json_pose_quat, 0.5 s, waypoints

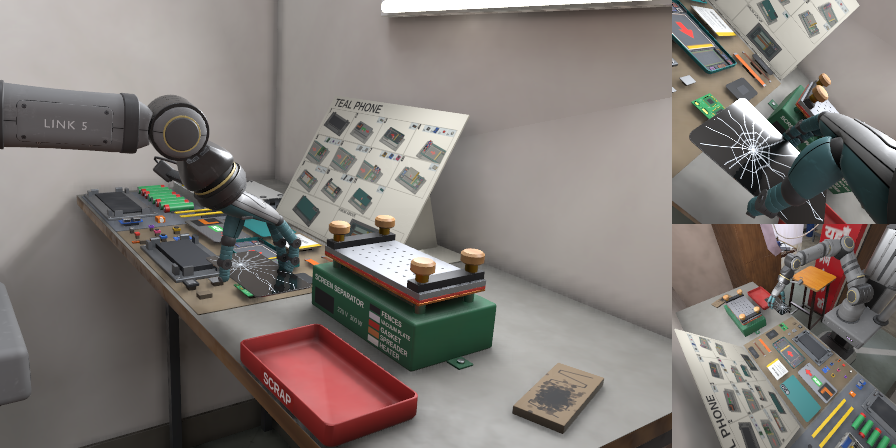R 433 -256 79, 0 1 -100, 100 0 0, 74, tips 13 -4 104, 18 82 106, 3 83 105. Base. Camera 98 -946 353, 53 80 -26, 84 -54 4
{"arm": {"position": [0.433, -0.256, 0.079], "rotation": [0.002, -0.709, -0.706, -0.004], "gripper": 0.074, "thumb": [0.013, -0.004, 0.104], "index": [0.018, 0.082, 0.106], "middle": [0.003, 0.083, 0.105]}, "base": [0.000, 0.000, 0.000]}

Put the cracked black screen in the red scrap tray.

{"arm": {"position": [0.429, -0.413, 0.074], "rotation": [0.001, -0.708, -0.706, 0.000], "gripper": 0.059, "thumb": [0.013, 0.001, 0.105], "index": [0.018, 0.079, 0.106], "middle": [0.003, 0.082, 0.105]}}
